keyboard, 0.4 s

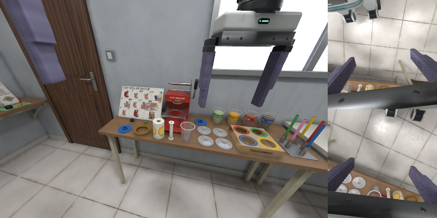R 163 102 249, 0 100 0, -100 0 -3, 128. L -213 20 143, 0 100 0, -100 0 -3, 128. Base. Head -2 26. Camera 538, 0 44 90, 100 0 0

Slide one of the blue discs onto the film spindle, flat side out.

L> s1 B 104 5 6.5
